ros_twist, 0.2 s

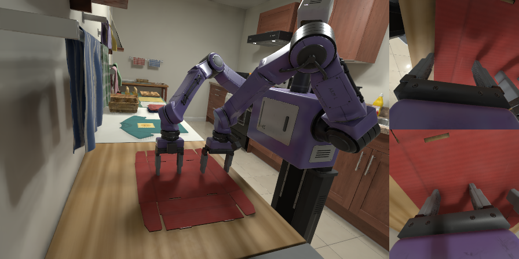R 532 -29 16, 0 13 -99, -100 -1 0, 70. L 355 -5 24, 5 0 -100, 100 0 5, 91. Base. Camera 690 623 393, -33 -90 -30, -94 31 11

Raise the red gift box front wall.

right_twist: {linear: {x: 0.000, y: 0.000, z: 0.000}, angular: {x: 0.00, y: 0.00, z: 0.00}}
right_gripper: {position: 0.070}
left_twist: {linear: {x: 0.007, y: 0.001, z: 0.032}, angular: {x: 0.00, y: 0.00, z: 0.00}}
left_gripper: {position: 0.090}
cmd_vel: {linear: {x: 0.000, y: 0.000}, angular: {z: 0.00}}
